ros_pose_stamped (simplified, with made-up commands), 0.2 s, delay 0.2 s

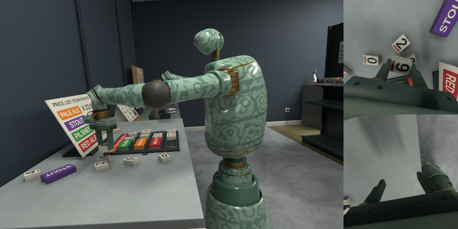R 397 -389 999, 0 0 -100, -99 -11 0, 85. L 587 305 934, 0 -1 -100, 93 -37 1, 49. Base. Camera 206 1041 1188, 12 -98 -18, -99 -11 -7
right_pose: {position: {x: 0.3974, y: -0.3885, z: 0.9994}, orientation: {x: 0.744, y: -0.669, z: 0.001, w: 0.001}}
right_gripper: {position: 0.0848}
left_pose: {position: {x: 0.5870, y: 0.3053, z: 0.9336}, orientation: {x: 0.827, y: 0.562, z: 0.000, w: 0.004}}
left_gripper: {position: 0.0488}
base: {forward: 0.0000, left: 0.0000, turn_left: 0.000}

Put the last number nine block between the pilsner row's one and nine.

right_pose: {position: {x: 0.3975, y: -0.3886, z: 0.9992}, orientation: {x: 0.744, y: -0.668, z: 0.001, w: 0.001}}
left_pose: {position: {x: 0.5854, y: 0.1874, z: 0.9336}, orientation: {x: 0.769, y: 0.639, z: -0.004, w: 0.005}}
left_gripper: {position: 0.0348}
base: {forward: 0.0001, left: 0.0001, turn_left: 0.000}
